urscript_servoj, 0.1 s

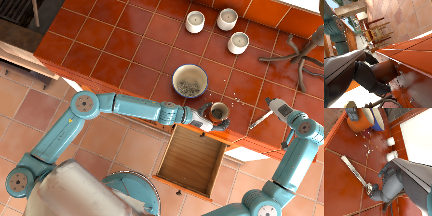R joints 108 54 -75 48 106 -69 -74, 690 -476 937, 32 -20 -93, 55 84 0, 15, tips 17 26 106, 17 68 108, 6 44 74. L joints 109 -8 -100 71 60 -13 -36, 595 -267 926, 79 -45 -42, 50 87 0, 76, tips 15 -3 124, 21 -92 125, 4 -97 125. Torso joints 156. Camera 305 -156 1857, 24 10 -97, 37 -93 -1
servoj([1.8846, 0.9483, -1.3116, 0.8376, 1.8501, -1.2087, -1.2861]) # right
rq_move(215) # right
set_thumb([0.017, 0.026, 0.106]) # right
set_index([0.017, 0.068, 0.108]) # right
set_middle([0.006, 0.044, 0.074]) # right
servoj([1.9038, -0.1349, -1.7497, 1.2374, 1.0523, -0.2283, -0.6290]) # left
rq_move(53) # left
set_thumb([0.015, -0.003, 0.124]) # left
set_index([0.021, -0.092, 0.125]) # left
set_middle([0.004, -0.097, 0.125]) # left
set_torso([0.156])

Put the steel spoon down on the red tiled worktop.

rq_move(217) # right
set_thumb([0.018, 0.027, 0.106]) # right
rq_move(81) # left
set_thumb([0.015, -0.010, 0.124]) # left
set_index([0.021, -0.086, 0.125]) # left
set_middle([0.004, -0.092, 0.125]) # left
